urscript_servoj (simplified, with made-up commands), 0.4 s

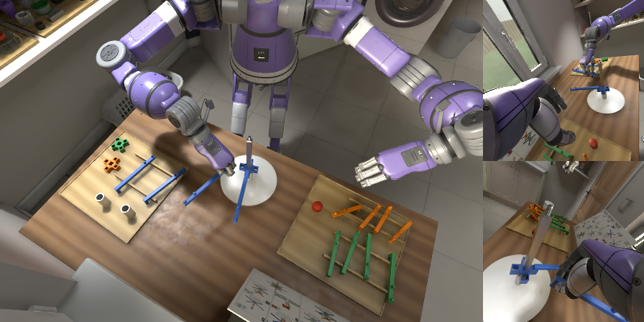R joints 86 48 -77 112 72 -52 11, 463 -58 173, -4 8 -100, 60 80 4, 7, tips 15 35 124, 23 57 125, 7 57 125, -10 42 56. L joints 81 54 -30 71 104 -100 -42, 499 318 320, -16 -20 -97, -47 88 -11, 45, tips 15 -17 124, 21 -77 125, 4 -77 125, -12 -78 122. Torso joints 479. Base. Camera 871 60 918, -51 -8 -86, -15 99 -1
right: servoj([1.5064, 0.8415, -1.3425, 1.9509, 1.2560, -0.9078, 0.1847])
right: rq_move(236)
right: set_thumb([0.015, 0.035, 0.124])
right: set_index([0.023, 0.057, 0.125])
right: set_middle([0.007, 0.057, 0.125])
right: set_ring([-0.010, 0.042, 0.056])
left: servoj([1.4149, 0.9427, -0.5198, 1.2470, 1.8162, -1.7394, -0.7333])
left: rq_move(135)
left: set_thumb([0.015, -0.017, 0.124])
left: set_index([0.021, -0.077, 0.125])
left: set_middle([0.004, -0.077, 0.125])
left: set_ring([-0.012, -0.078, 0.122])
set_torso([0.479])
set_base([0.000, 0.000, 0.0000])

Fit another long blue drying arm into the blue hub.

right: servoj([1.5365, 0.6349, -1.3314, 1.6823, 1.6830, -1.0519, -0.5540])
right: rq_move(255)
right: set_thumb([0.018, 0.055, 0.116])
right: set_index([0.021, 0.046, 0.122])
right: set_middle([0.006, 0.046, 0.120])
left: servoj([1.4155, 0.9432, -0.5190, 1.2469, 1.8171, -1.7400, -0.7331])
left: set_thumb([0.015, -0.016, 0.124])
left: set_index([0.021, -0.076, 0.125])
left: set_ring([-0.012, -0.077, 0.122])
set_base([0.000, 0.000, -0.0001])
